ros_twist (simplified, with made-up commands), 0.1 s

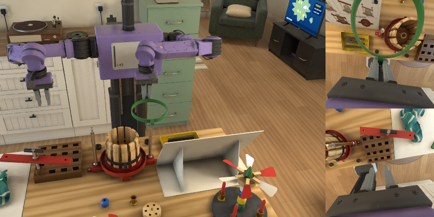R 424 -410 332, 0 0 -100, -1 -100 0, 26. L 432 19 310, 9 0 -100, -8 -100 -1, 13. Base. Camera 1557 -207 1019, -80 22 -56, 24 97 3

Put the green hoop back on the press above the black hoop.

right_twist: {linear: {x: 0.000, y: 0.000, z: 0.000}, angular: {x: 0.00, y: 0.00, z: 0.00}}
right_gripper: {position: 0.026}
left_twist: {linear: {x: -0.008, y: -0.257, z: -0.092}, angular: {x: -0.01, y: -0.04, z: 0.10}}
left_gripper: {position: 0.000}
cmd_vel: {linear: {x: 0.000, y: 0.000}, angular: {z: 0.00}}
